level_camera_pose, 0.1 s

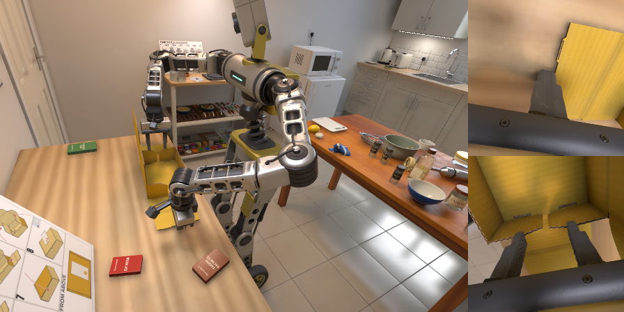R -272 536 892, -1 100 -1, -91 -1 -40, 53. L -112 602 534, -10 98 19, -40 -21 89, 0. Base. Camera 1466, 5 53 85, 100 -10 0
R432634473499600499409499460053 L472650383490598519460479589000 B500500500

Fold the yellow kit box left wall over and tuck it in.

R432637473500600500409500460055 L472650384479593529462465585000
